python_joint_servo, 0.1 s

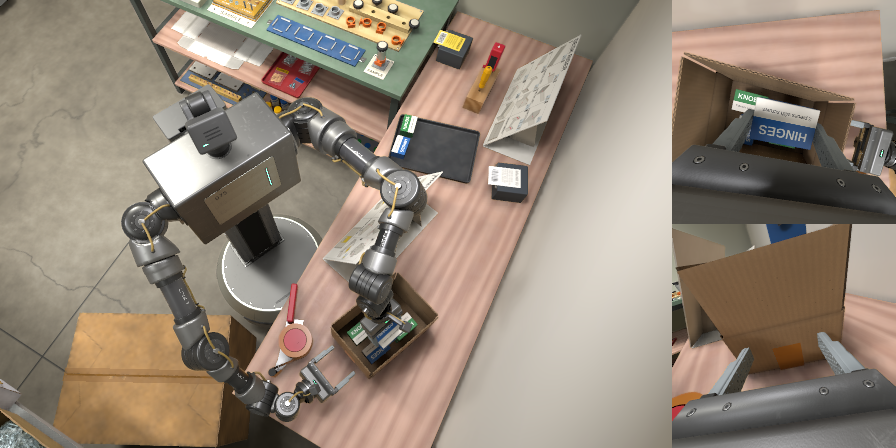R joints 64 15 -124 37 41 58 -86, 623 -47 864, -5 97 -23, 100 5 0, 90. L joints 103 10 -110 81 -69 -3 -15, 647 102 1003, 32 2 -95, 6 -100 0, 79. Torso joints 764. Base. Camera 753 -124 2342, -32 22 -92, 60 80 -2
right.servo_j([1.123, 0.258, -2.172, 0.646, 0.724, 1.013, -1.509])
right.gripper.move(0.090)
left.servo_j([1.802, 0.170, -1.920, 1.410, -1.209, -0.044, -0.262])
left.gripper.move(0.079)
torso.move(0.764)
base.move(0.000, 0.000, 0.000)

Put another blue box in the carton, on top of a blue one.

right.servo_j([1.122, 0.258, -2.171, 0.646, 0.724, 1.013, -1.509])
left.servo_j([1.699, 0.090, -1.950, 1.309, -1.152, -0.063, -0.308])
left.gripper.move(0.074)
